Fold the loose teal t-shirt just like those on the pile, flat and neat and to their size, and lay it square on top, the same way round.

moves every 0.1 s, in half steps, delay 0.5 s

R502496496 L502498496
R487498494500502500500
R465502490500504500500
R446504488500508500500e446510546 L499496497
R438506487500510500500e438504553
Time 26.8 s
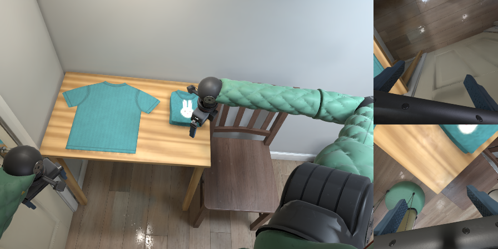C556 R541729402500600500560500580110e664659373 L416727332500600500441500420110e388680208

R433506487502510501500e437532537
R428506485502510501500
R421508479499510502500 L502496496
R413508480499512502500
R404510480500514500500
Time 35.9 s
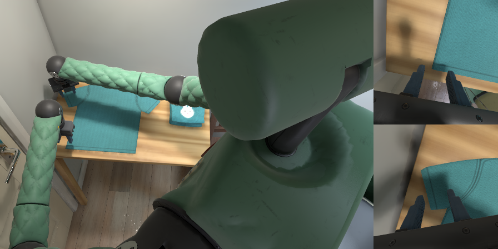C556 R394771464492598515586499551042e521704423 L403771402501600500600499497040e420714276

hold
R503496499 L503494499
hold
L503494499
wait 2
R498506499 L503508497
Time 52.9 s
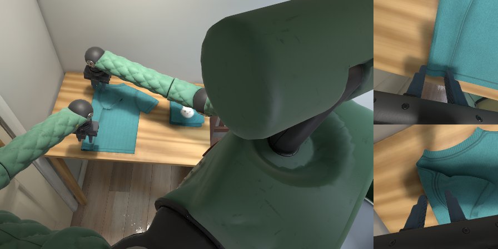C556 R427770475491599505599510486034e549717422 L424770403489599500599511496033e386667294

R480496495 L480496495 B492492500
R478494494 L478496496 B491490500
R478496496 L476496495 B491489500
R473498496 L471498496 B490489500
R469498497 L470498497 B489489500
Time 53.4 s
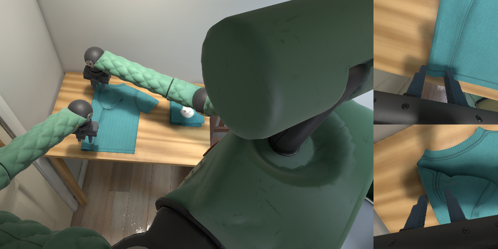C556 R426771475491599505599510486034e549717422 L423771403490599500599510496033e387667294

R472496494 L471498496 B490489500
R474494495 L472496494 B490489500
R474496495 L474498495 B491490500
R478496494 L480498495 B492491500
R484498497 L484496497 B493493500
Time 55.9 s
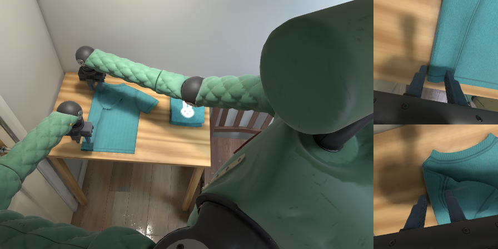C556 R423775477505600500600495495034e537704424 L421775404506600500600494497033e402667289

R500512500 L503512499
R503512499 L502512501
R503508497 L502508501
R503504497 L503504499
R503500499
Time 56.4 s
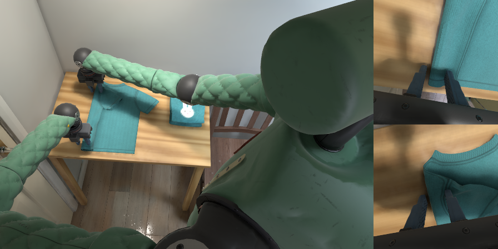C556 R423779477509600500600491497034e532701423 L420779404509600500600491497033e403670289

hold
hold
R505500498 L504500500
R507500499500500500495 L507500499500500500495
R510500498 L507500499
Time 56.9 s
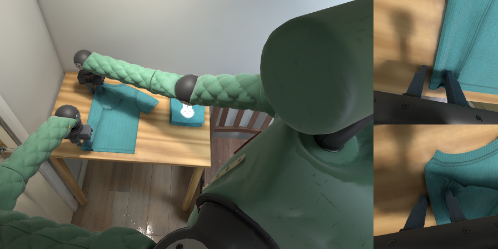C556 R423781477509600500600491497034e531701423 L420781404509600500600491497033e404671290

R510500498500500500490 L507500499500500500490
R512500499 L510500498
R509500500499500502495 L510502498499500502495
R509500500
R509502500500500500495 L507502499500500500495
R509500500 L510502498
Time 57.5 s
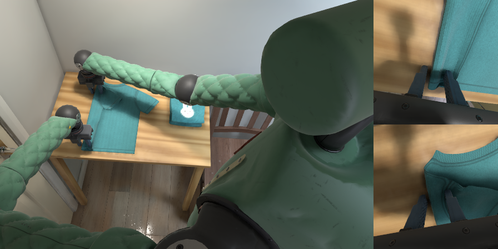C556 R423781477509600500600491497033e531701423 L421781404509600500600491497029e404671290

R509502500500500500493 L510502498500500500493
R509502500500500500493 L508502497500500500493
R509502500 L505502498
R507502499
hold
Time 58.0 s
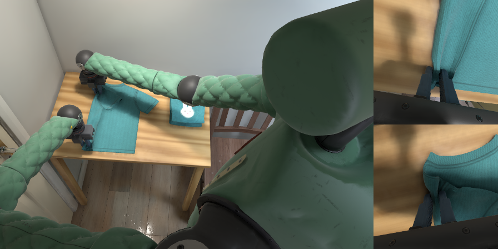C556 R425781477509600500600491497014e533702423 L422781404509600500600491497014e404672290

hold
hold
R516486499499500506500 L517486497500500504500
R529468498500500509500 L530468496500500509500
R538458498501500512500 L538456498501500512500
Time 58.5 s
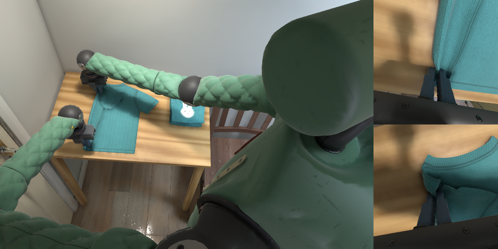C556 R426781477509600500600491497006e534703423 L423781404509600500600491497007e404672290

R538452498501500512495 L537452497501500512500
R538456500499500511500 L537456495499500511495
R536456499499500511500 L535456496499500511500
R536458499499500511500e539506511 L534458498499500511500
R537458497499500511500e541506512 L537458497499500511500
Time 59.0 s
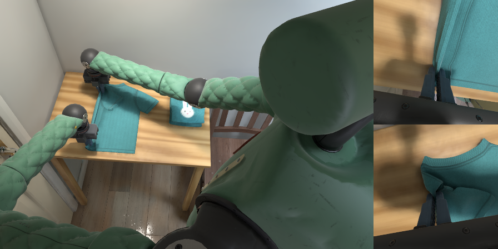C556 R429777477505600500600495497005e541706424 L427777404505600500600495497005e403670290

R538460498499500511500 L540460499499500511500
R541460497499500511500 L541460497499500511500
R543458498499500511500 L541458497499500511500e501484527
R541458497500500509500 L542460495499500511500
R541460497500500509500 L542460495499500511500
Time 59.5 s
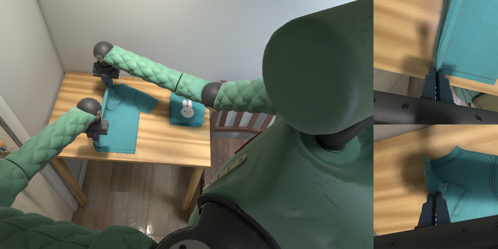C556 R439766477494600500600506497004e558713426 L436766403495600500600505497003e401665291

R544462496501500512500 L541460497499500511500
R544464496501500512500 L543464498499500511500
R544468496499500511500 L546470497501500512500
R541478497500500509500 L543478493502500510500
R542486495499500511500 L542486495500500509500
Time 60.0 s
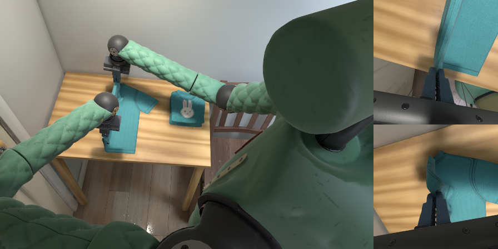C556 R449756477485599500599515497004e573716427 L447756403485599500599515497003e401661295

R545498494499500511500 L544498496499500511500
R544508496501500512500 L544510496499500511500
R542520495501500512500 L544520496499500511500
R544528496501500512500 L544528496501500512500
R544534496500500509500 L544534496501500512500
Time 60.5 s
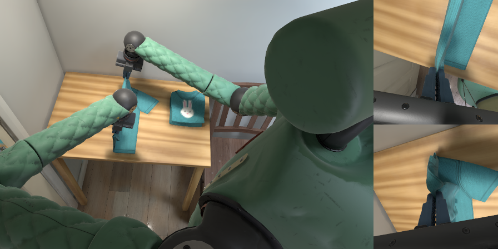C556 R460749476476597501597524497004e587719426 L457749403476597501597524497003e402660302

R539536496500500509500 L540536494500500509500
R524522496501500507500 L524522496499500506500
L509508495501500503500
L499498497
hold
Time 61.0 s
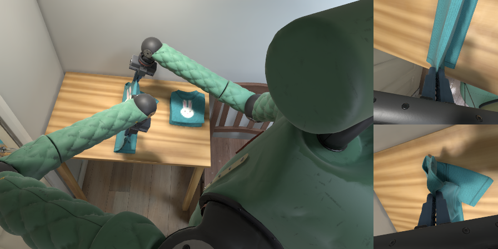C556 R472754476466594501594534497004e603723422 L470754402466594501594534497003e408664311

hold
hold
hold
R501496498
hold
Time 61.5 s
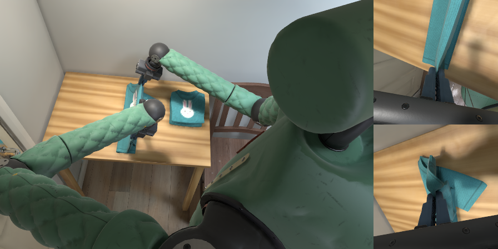C556 R477758476462593501593538497004e609724418 L474758402463593501593537497003e412668314

hold
hold
hold
hold
hold
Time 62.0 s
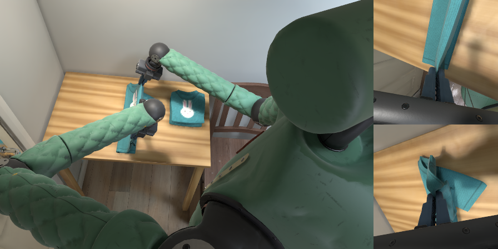C556 R477758476462593501593538497004e610724418 L474758402463593501593537497003e412668315

R514506498500500504500 L515506496499500506500
R528514495501500507500 L528514495501500512500
R537518497500500509500 L537518497500500513500
R535518496500500509500e534500489 L535518496502500514500
R532520497500500509500 L533520495500500515500
R533522495500500509500 L533522495500500513500e536514541
R531522494500500509500 L532522497500500513500e536498552
R530522496502500510500 L530522496502500514500e537488559
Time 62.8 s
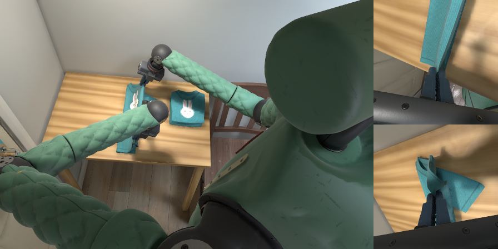C556 R479760476460592501592540497004e613725416 L477760402459591501591541497003e415670317

R532522497502500510500 L530522496500500513500e539496553
R530524496500500509500 L528526495500500513500
R528526495500500509500 L531526494500500513500
R528524497500500509500 L531524494500500513500e546506543
R528526495500500509500 L528526495500500513500e549492556
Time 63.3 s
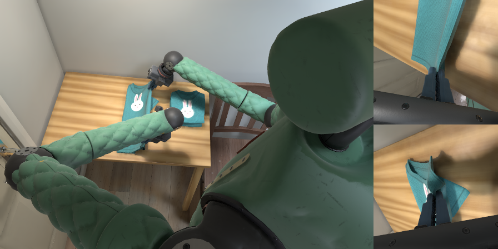C556 R488766475453588501588547497004e624726412 L486766402448586501586552497003e423673327

R528524497501502507500 L525522498500500513500e545498545
R517514497502500505500 L517514497
R506502496501500503500 L506504496501500503500
R499496497
hold
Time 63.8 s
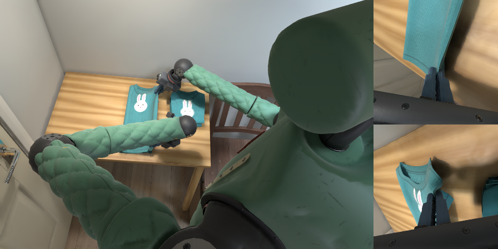C556 R495773475447584501584554497004e633726406 L493773402439579502579561498003e434674339

hold
L501496498
hold
hold
hold
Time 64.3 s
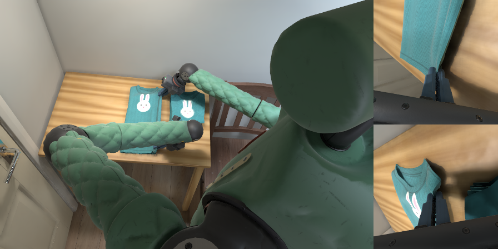C556 R500777475443582502582557497004e636727403 L497777401433574502574567498003e439674344

hold
R502500496 L499502497
R502504496500500500510 L499504497500500500510
hold
R499494497500500500522 L501496498500500500522
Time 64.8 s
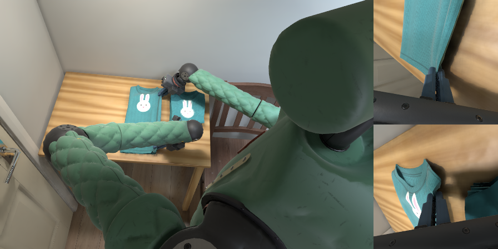C556 R500777475443582502582557497004e636727403 L497777402433575502574567498003e439674344

R499490497 L501492498
R501488498502500501504 L502490496500500500504
R503488497 L503488497
R508488497500500500500 L508486497
R514482498 L517482497
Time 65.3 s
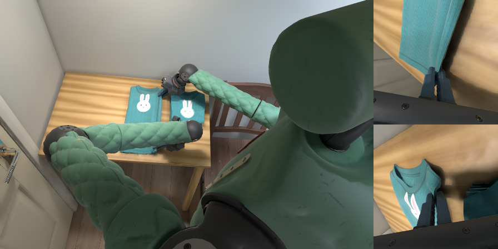C556 R500778475443582502582557497016e636727403 L497778402433575502575567498015e440675344

R519472498 L521474497
R520464496 L521464497
R517456497 L519458498e505468527
R511450496 L512450497e503446537
R503448497 L503448499e495450526
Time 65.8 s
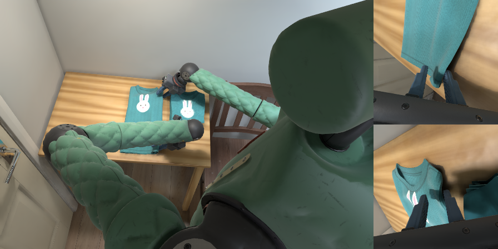C556 R501776475443582502582557497030e637726403 L498775401434575502575566498029e439674344

R499464497 L499466497e497476512
R499484497
hold
hold
R502492492505488498504 L487494505503488495504
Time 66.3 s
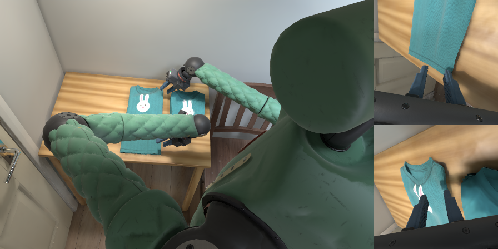C556 R505767475443582502582557497030e642724404 L503766401433575502575567498029e440667349

R500490485511476496507 L474490512505474489507
R499488482512472492500 L466490517507468485500
R498488481512472492503 L467492515506468483503
R498488481511472494500 L467494515506470483500
R500490480511472494503 L468492516508470484503
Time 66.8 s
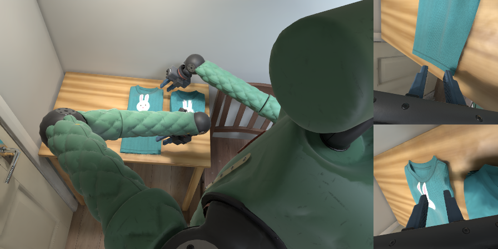C556 R505763475443582502582557498030e643723405 L503762401434575502575566498029e439664350

R500490480512472492500 L470492517508470484500
R500490480512472492503 L469494519507470485503
R497492479511472494500 L469496519507470485500
R498494479511472494503 L471496520508468484503
R497494479512472492500 L471496520506468483500
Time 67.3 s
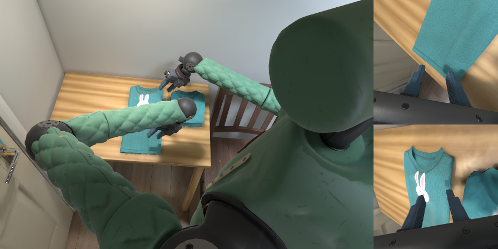C556 R504761470448585497582551525043e645718413 L494761406447584488580555523043e432667342

R497496477512472492503 L473498521506470483503
R497498477511472494500 L473500521507470485500
R496500474511472494503 L476502524507470485500
R496500476512472492500 L476502524508470484500
R496504474512472492503 L478504525508470484505
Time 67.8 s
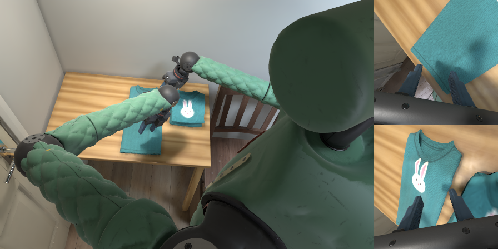C556 R504759466454589494575542551049e646713420 L486760412464591481577541549049e426670333

R494506471511472494500 L479506526508470484500
R493508472511472494503 L480506528507470485503
R493510472512472492500 L480510528505468485500
R494510471512472492503 L482510529508470484503
R494512469511472494500 L482510529508470484500
